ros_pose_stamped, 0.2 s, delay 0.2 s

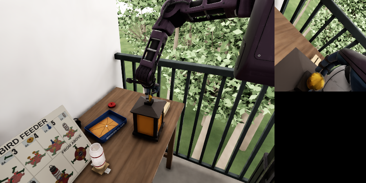R 452 -155 996, 0 0 -100, 17 -98 0, 34, tips 13 16 105, 20 63 105, 5 63 105, -8 34 55, -18 33 50. Base. Camera 131 436 1450, 47 -71 -53, -84 -54 -4
pose: {position: {x: 0.4524, y: -0.1553, z: 0.9960}, orientation: {x: -0.996, y: -0.087, z: 0.002, w: 0.000}}
gripper: {position: 0.0340}
thumb: {thumb_x: 0.0127, thumb_y: 0.0161, thumb_z: 0.1047}
index: {index_x: 0.0197, index_y: 0.0627, index_z: 0.1053}
middle: {middle_x: 0.0053, middle_y: 0.0627, middle_z: 0.1051}
ring: {ring_x: -0.0081, ring_y: 0.0336, ring_z: 0.0555}
little: {little_x: -0.0177, little_y: 0.0327, little_z: 0.0500}
base: {forward: 0.0000, left: 0.0000, turn_left: 0.000}

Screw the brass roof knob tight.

pose: {position: {x: 0.4529, y: -0.1551, z: 0.9955}, orientation: {x: -0.864, y: -0.503, z: 0.002, w: 0.000}}
gripper: {position: 0.0344}
thumb: {thumb_x: 0.0128, thumb_y: 0.0162, thumb_z: 0.1047}
index: {index_x: 0.0199, index_y: 0.0628, index_z: 0.1054}
middle: {middle_x: 0.0053, middle_y: 0.0626, middle_z: 0.1051}
ring: {ring_x: -0.0081, ring_y: 0.0337, ring_z: 0.0555}
little: {little_x: -0.0175, little_y: 0.0326, little_z: 0.0501}
